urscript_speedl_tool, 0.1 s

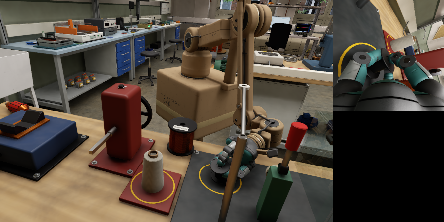R 177 393 459, -82 19 -53, -55 -49 68, 19, tips 0 -24 121, 9 5 116, -21 12 124. Camera 459, 2 45 89, 100 -5 0

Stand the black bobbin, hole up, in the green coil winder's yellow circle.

speedl(in_tool([-0.015, -0.009, -0.017, 0.00, 0.00, 0.00]), a=5)
rq_move(248)
set_thumb([0.000, 0.000, 0.000])
set_index([0.000, 0.000, 0.000])
set_middle([0.000, 0.000, 0.000])
